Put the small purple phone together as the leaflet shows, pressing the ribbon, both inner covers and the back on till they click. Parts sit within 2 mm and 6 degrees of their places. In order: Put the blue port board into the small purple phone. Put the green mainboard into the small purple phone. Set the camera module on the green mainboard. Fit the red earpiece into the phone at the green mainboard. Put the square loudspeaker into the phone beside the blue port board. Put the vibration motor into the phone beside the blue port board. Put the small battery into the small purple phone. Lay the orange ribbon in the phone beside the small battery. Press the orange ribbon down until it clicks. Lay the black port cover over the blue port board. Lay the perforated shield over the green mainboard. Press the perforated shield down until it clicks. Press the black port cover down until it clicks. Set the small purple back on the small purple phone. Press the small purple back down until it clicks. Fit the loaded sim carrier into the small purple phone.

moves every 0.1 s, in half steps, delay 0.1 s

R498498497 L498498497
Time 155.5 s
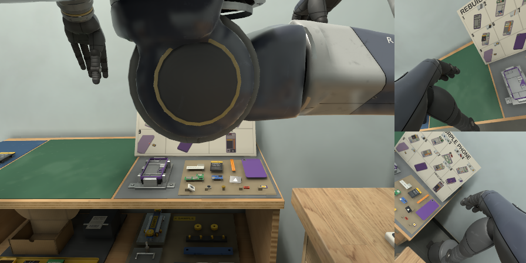C518 R556506393500600500480500598096t515488623i521606624m504606625r487607622l472604602e571512317 L442517406500600500520500402096t515512623i521394624m504394625r487393622l472396602e373483358

B503499494
B510495480
B519489462
B526485449
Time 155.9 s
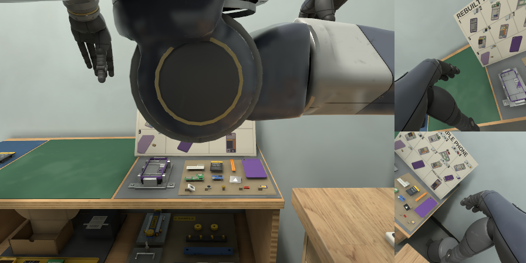C518 R560505391500600500484500599096t515488623i521606624m504606625r487607622l472604602e573511316 L447516408500600500516500401096t515512623i521394624m504394625r487393622l472396602e376483362

B529483442
B528483442
L498498494 B524485450
B518490464
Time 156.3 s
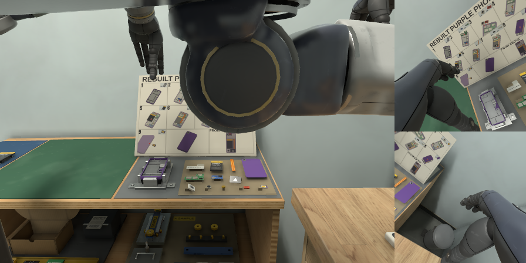C518 R584507385500600499501501600096t515488623i521606624m504606625r487607622l472604602e582512308 L476518422500600499499499400096t515512623i521394624m504394625r487393622l472396602e395483386

B509496482
hold
hold
hold
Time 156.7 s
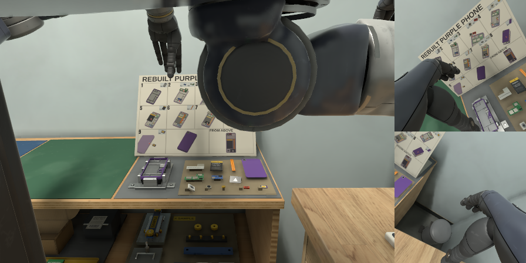C518 R589506381500600500506500600096t515488623i521606624m504606625r487607622l472604602e585511304 L483517423500600500494500400096t515512623i521394624m504394625r487393622l472396602e404483395

hold
hold
hold
hold
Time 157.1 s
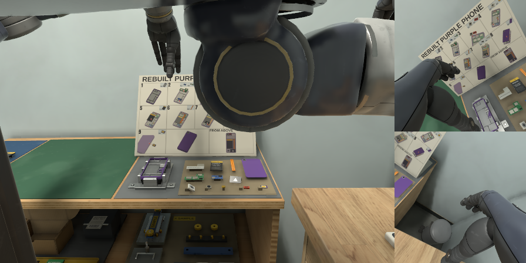C518 R590506381500600500506500600096t515488623i521606624m504606625r487607622l472604602e585512304 L483517423500600500494500400096t515512623i521394624m504394625r487393622l472396602e404483395

hold
hold
Ri499500500m500490500r500497501
R500500500i497500500m500466493r500476499l501488505
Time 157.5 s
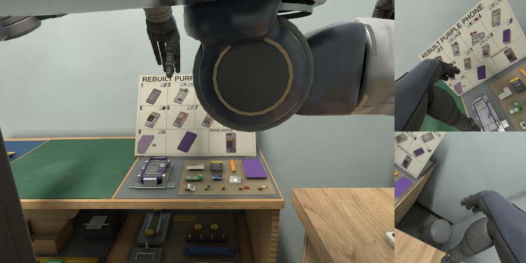C518 R589506381500600500506500600096t515488623i521606624m504606625r487607622l472604602e585511304 L483517423500600500494500400096t515512623i521394624m504394625r487393622l472396602e404483395

Ri495500500m501445471r501442481l504457504
Ri495500500m502452457r502441455l507438480 L499500498
Rm502474462r503463450l506451456
Rm501493480r501490468l503479457
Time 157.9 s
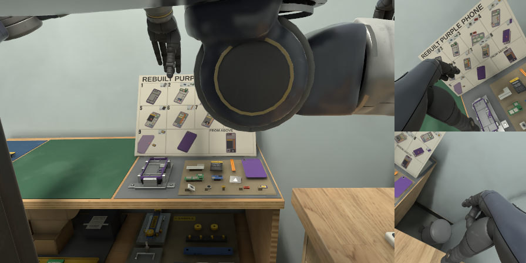C518 R590506381500600500506500600073t515488623i516605624m505547590r489543590l477547595e585512304 L483517423500600500494500400096t515512623i521394624m504394625r487393622l472396602e404483395

Rm500498493r501499489l500498479
Rm500500495l500500495
Rm500500496r500500498l501500498
Rr500501496l500501497
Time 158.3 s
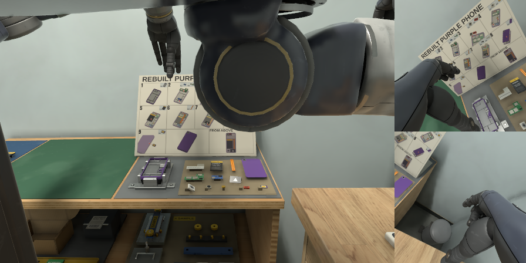C518 R589506381500600500506500600072t515488623i515605624m506544576r490539570l479538563e585512304 L483517423500600500494500400096t515512623i521394624m504394625r487393622l472396602e404483395

Rr500500498l501500498
Rr500500498l500500499
Rr500500499l500500499
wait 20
R484510506500490500500t500507502i500487502 L484500498
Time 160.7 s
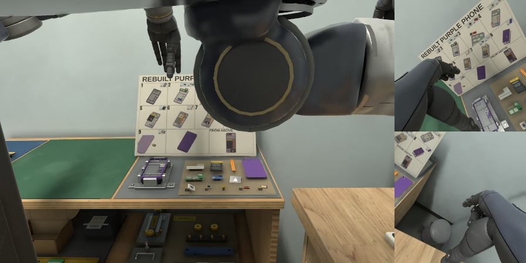C518 R589506381500600500506500600072t515488623i515605624m506544574r490540566l479539560e585512304 L483517423500600500494500400096t515512623i521394624m504394625r487393622l472396602e404483395

R471522514500480500500t500512501i500483498 L468502499
R456536524500474500500t500511501i500485496 L452504500
R443548533500472500500t500510499i500488486 L443506502
R434556539500470500500t500509494i501488485 L439506502e445506493
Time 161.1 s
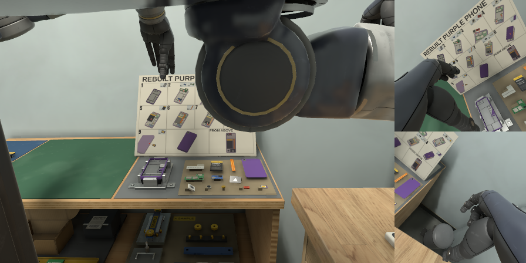C518 R584511385500600500493500600052t515499625i515588622m506544574r490540566l479539560e585516307 L477518423500600500494500400096t515512623i521394624m504394625r487393622l472396602e398484395

R431560541500470500500t500511488i501490489e497540531 L440506499e443504490
R431560541503472501500t500511484i501490496e495538532 L440506499e445508489
R431560541503472501500t501511487i502490499e493540536 L441506501e446512488
R429560542500470500500t501512493i501488500e492538542 L441506501e447512485
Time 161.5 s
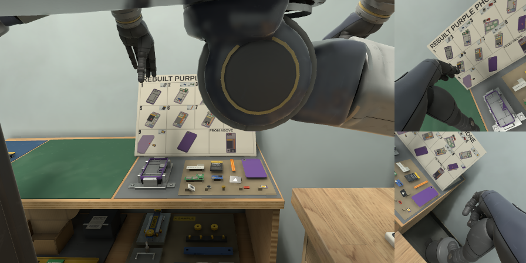C518 R570525394500600500471500596031t516512613i516574608m506544574r490540566l479539560e584525314 L464519424500600500494500400096t515512623i521394624m504394625r487393622l472396602e385486393

R431562544500470500500t501510498i501495500e490534543 L439506502e447512482
R432562543500472500500t501510500i500495500 L438506500e446516480
R431560541500472500500t501507500 L440506499e447516478
R431560541503472501500t500507500 L441506501e450516475
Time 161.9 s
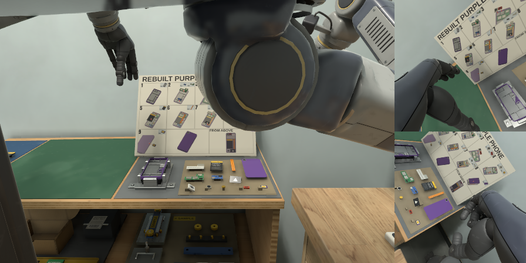C518 R555539405500600499450501587013t517525607i518564608m506544574r490540566l479539560e582533323 L451521425500600500494500400096t515512623i521394624m504394625r487393622l472396602e373489389

R432560543503472501500t500503497i501492496m500500499r500500499l500501499 L441506501e452518474
R432560543500472500500t500499500i500499500m500500501r500501500l500501500 L439506502e452518472
R431560544500470500500t500501500m500500501 L439506502e453516469
R432560543503470501500t501508497i501494497m500500499r500500499l500500499 L440508499
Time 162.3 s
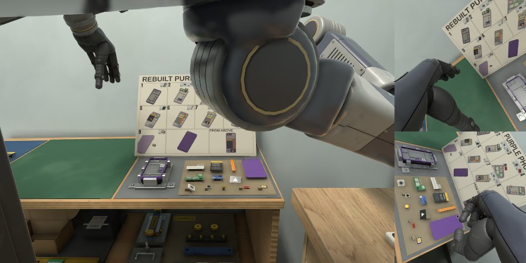C518 R539553414500600499432500573005t517531605i518559606m506543574r490540566l478539559e578539333 L438523426500600500494500400096t515512623i521394624m504394625r487393622l472396602e362492383

R433558540503472501500t500502500i500501500m500501500r500499500l500499500 L440508499
R444550532500472500500m500500501 L441506501
R459536525500474500500m500500501r500500501 L443504502
R474522515503480501500 L452504500
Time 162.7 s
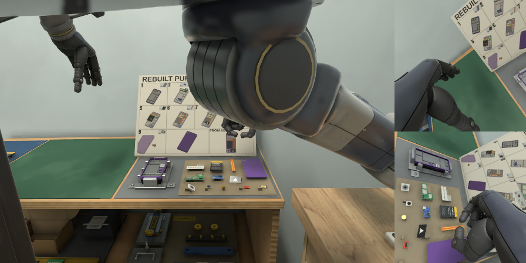C518 R525566424500600499417500556003t517534606i518560607m506544574r490540566l478539559e572543345 L425524426500600500494500400096t515512623i521394624m504394625r487393622l472396602e352497375

R487510506503490501500 L467502498e480506477
R496502501500496500500 L483500497
L496500498
hold
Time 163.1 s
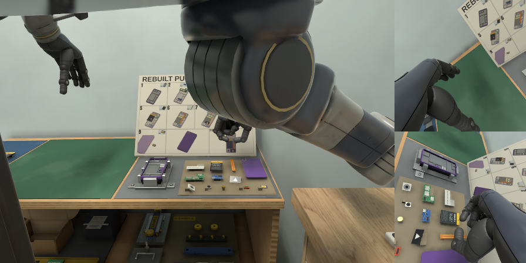C518 R521569426500600500412500547004t517533606i518561608m506544575r490540566l478539559e570544349 L417525427500600500494500400096t515512623i521394624m504394625r487393622l472396602e347500370

hold
hold
R501498497
L499498496
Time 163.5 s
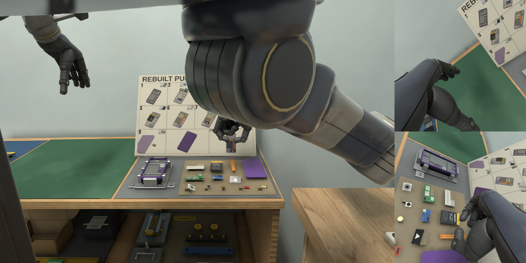C518 R522569426500600500412500547004t517533606i518561608m506544574r490540566l478539559e570544349 L417525427500600500494500400096t515512623i521394624m504394625r487393622l472396602e347500370

R501496494 L498496494
hold
hold
hold
Re504492499
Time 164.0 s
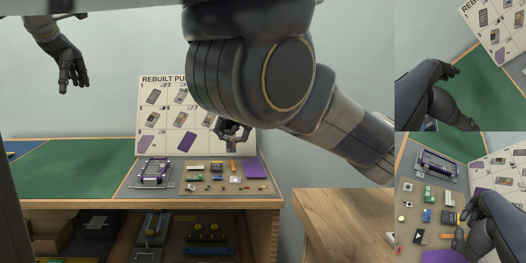C518 R522569426500600500412500547004t517533606i518561608m506544574r490540566l478539559e570544348 L417525426500600500494500400096t515512623i521394624m504394625r487393622l472396602e347499370

Re518472498
R499500498e527452497
Re528442496
Re526438495
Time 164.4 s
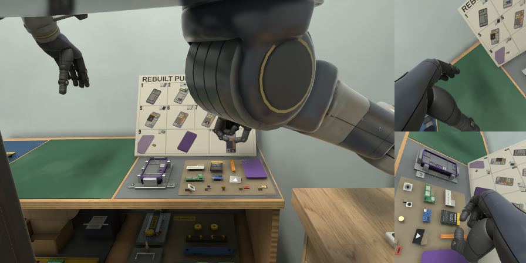C518 R522569426500600500412500547004t517533606i518561608m506544574r490540566l478539559e574538348 L417525426500600500494500400096t515512623i521394624m504394625r487393622l472396602e347500370

Re522436497
Re517436501
hold
Re503486501
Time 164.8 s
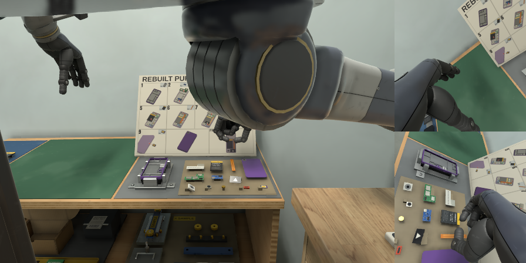C518 R522569426500600500412500547004t517533606i518561608m506544574r490540566l478539559e579523347 L417525426500600500494500400096t515512623i521394624m504394625r487393622l472396602e347500370

hold
hold
hold
R488512489500490500500t500502499i500498499
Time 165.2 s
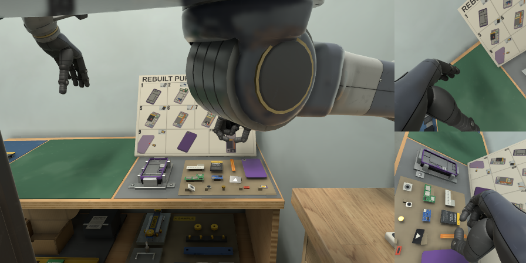C518 R522569426500600500412500547004t517533606i518561608m506544574r490540566l478539559e579522347 L417525426500600500494500400096t515512623i521394624m504394625r487393622l472396602e347500370

R475526481500478500500t501507497i501494497m500500498r500500498l501501498
R462542472500472500500t500503499i500498499m500500499r500500499l501500500
R452552464500472500500t501507497i501494497m500500498r500501498l500501498
R452548464502470499500t500499501i500500501m500500501r500500501l500500501e487524513
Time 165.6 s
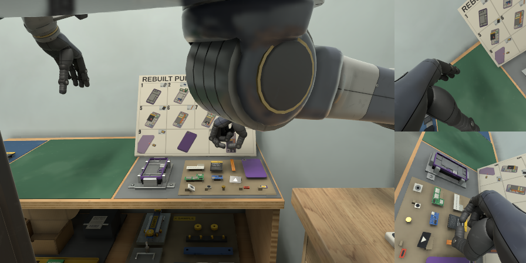C518 R517575422500600500406500535000t518537604i519558606m506543573r490540565l479539558e578526348 L417525426500600500494500400096t515512623i521394624m504394625r487393622l472396602e347500370

R461538471502472499500t501503499i501495499m500500498r500500498l500500499
R475524481500480500500t499495503i499504503m500500502r500500501l500500501
R488512489500488500500l500500501
hold
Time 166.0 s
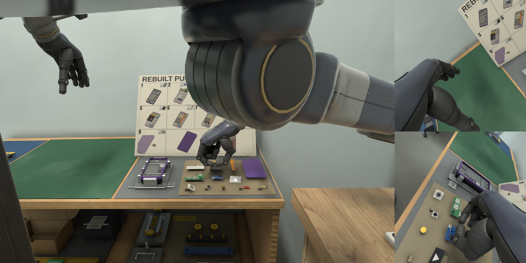C518 R509584416501600500401500516000t518539604i519555606m506543572r490540564l479539558e575530350 L417525426500600500494500400096t515512623i521394624m504394625r487393622l472396602e347500370

hold
hold
R499508498
R499520498
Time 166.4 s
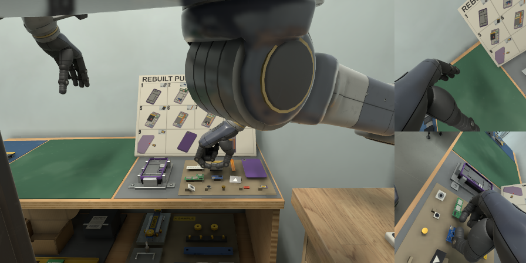C518 R508584416500600500401500513002t517535607i518559608m506543575r490540566l479539559e575531351 L417525426500600500494500400096t515512623i521394624m504394625r487393622l472396602e347500370

R500524500
R500522500
R499518498
R499514498
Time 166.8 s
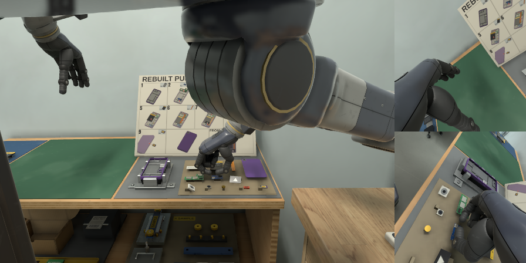C518 R508590416500600500401500513002t517535607i518559608m506543575r490540566l479539559e574534351 L417525426500600500494500400096t515512623i521394624m504394625r487393622l472396602e347500370

R501510497
R501504497
hold
hold
R499502498
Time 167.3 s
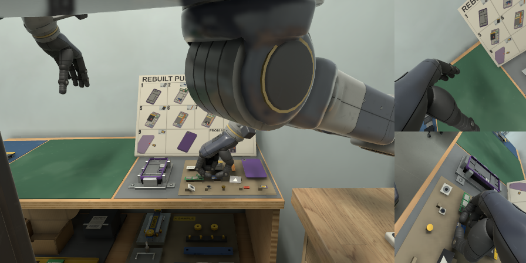C518 R508592416500600500401500514002t517535607i518559608m506543575r490540566l479539559e574535350 L417525426500600500494500400096t515512623i521394624m504394625r487393622l472396602e347500370

hold
hold
hold
Rt501499500e501492504
hold
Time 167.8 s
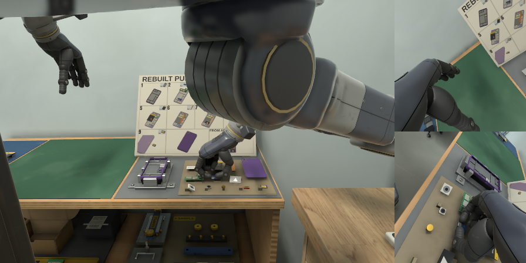C518 R508592416500600500401500514001t517535606i518559608m506543575r490540566l479539559e574535350 L417525426500600500494500400096t515512623i521394624m504394625r487393622l472396602e347500370

hold
hold
Rt500504500i501496500
Rt500505500i501495500
Ri501495500
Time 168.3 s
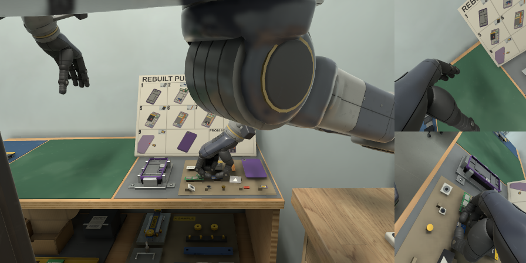C518 R508592416500600500401500513001t518535606i518559608m506543575r490540566l479539559e574534351 L417525426500600500494500400096t515512623i521394624m504394625r487393622l472396602e347500370

Rt500498500i500499499
Rt500500499i500497498m500500499
Rt500502498i500495497m500500497r500500497l501500497
hold
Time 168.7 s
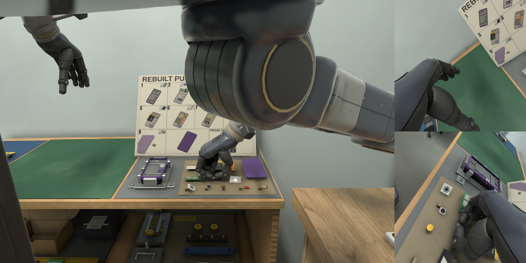C518 R508592416500600500401500513000t518536606i519556608m506543574r490540566l479539559e574534351 L417525426500600500494500400096t515512623i521394624m504394625r487393622l472396602e347500370

Rt500504498i501496498m500500497r500500497
R501496497m500500497r500500497l500500498
Rm500500497l500500498
Rm500500497r500500497l500500498
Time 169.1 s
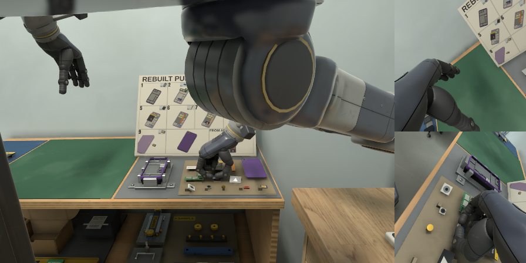C518 R508592416501600500401500513000t518536606i519555608m506544570r491540562l479539556e574534351 L417525426500600500494500400096t515512623i521394624m504394625r487393622l472396602e347500370

Rm500500497r499500497l500501498
R499498498
Rm500500497r500501498l500501498
R500496500
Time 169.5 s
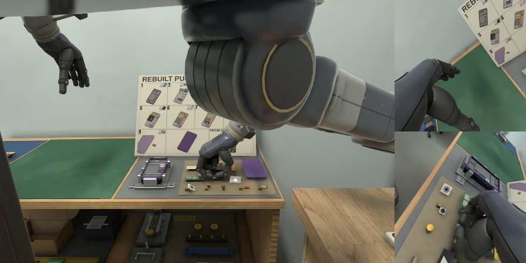C518 R508592416500600500401500514000t518536606i519555608m506544567r490540559l479540553e574534351 L417525426500600500494500400096t515512623i521394624m504394625r487393622l472396602e347500370

R500494500
R499490498m500501499r499501499l500501499
R499486496
R501482497
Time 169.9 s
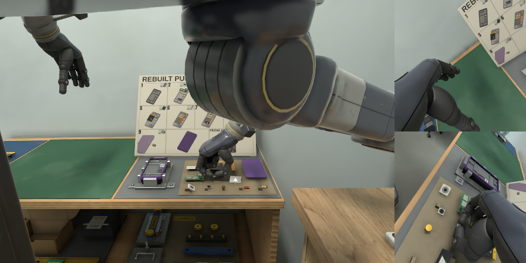C518 R508591416500600500401500513000t518536606i519555608m506544564r490541557l478541552e574534351 L417525426500600500494500400096t515512623i521394624m504394625r487393622l472396602e347500370

R501478497
R499478498
R499486498
R499492498
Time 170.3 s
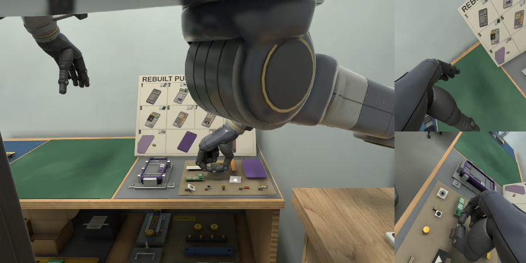C518 R508586416501600500401500514000t518536606i519555608m506545564r490542557l478542552e575532351 L417525426500600500494500400096t515512623i521394624m504394625r487393622l472396602e347500370

hold
hold
hold
R485488496
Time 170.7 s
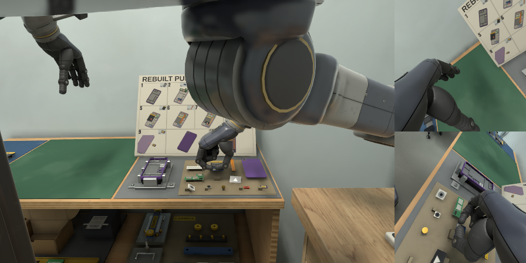C518 R508585416500600500401500514000t518536606i519555608m506545564r490542557l478542552e575531351 L417525426500600500494500400096t515512623i521394624m504394625r487393622l472396602e347500370

R465478494504500502500
R442476493507500503500e492492520
R421480490507498503500e485490532
R404490489507498503500e475496543
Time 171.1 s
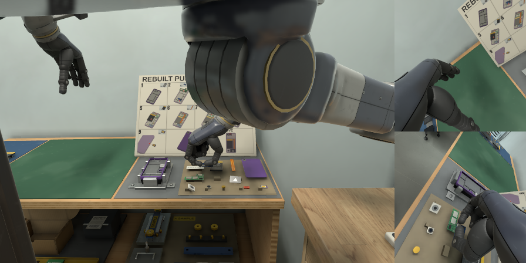C518 R498581415499600503401499513000t518536606i519555608m506545564r490542557l478542552e574530353 L417525426500600500494500400096t515512623i521394624m504394625r487393622l472396602e347500370

R397496489505500504500e467502548
R396500488505500504500e461502553
R400504487506498506500e458504549
R420510491508498504500
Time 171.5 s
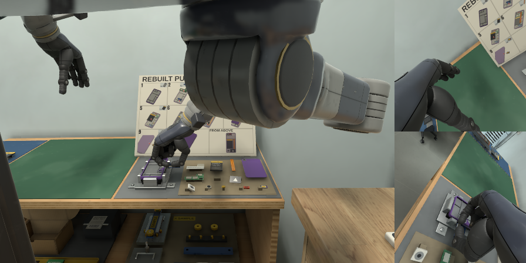C518 R475581414497600507401496512000t518536606i519555608m506545564r490542557l478542552e567530364 L417525426500600500494500400096t515512623i521394624m504394625r487393622l472396602e347500370

R444516492507500503500
R470514494504500502500
R488508496
R498506497501500502500
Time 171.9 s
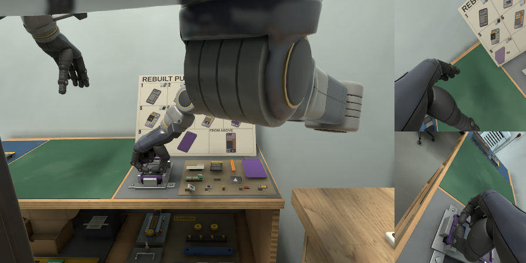C518 R464584413495599511401494511000t518536606i519555608m506545564r490542557l478542552e561531370 L417525426500600500494500400096t515512623i521394624m504394625r487393622l472396602e347499370

R501506497
R502506499
R502504499
hold
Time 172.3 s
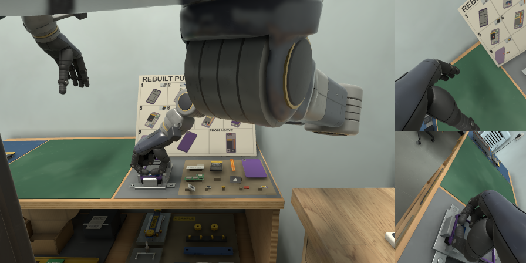C518 R464585413494599511401493511000t518536606i519555608m506545564r490542557l478542552e561533369 L417525426500600500494500400096t515512623i521394624m504394625r487393622l472396602e347500370

R504500495
R504500492
R504500492498500501500
R504500495487500499500
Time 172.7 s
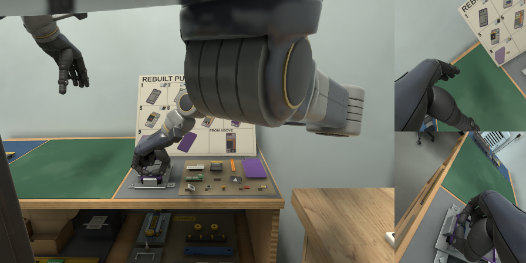C518 R465586412494599511401493511000t517536606i519555608m506545564r490542557l478542552e561533369 L417525426500600500494500400096t515512623i521394624m504394625r487393622l472396602e347500370

R503500501473498496500
R499500503469498497500
R498500501472498497500e474492527
R500500500482498498500
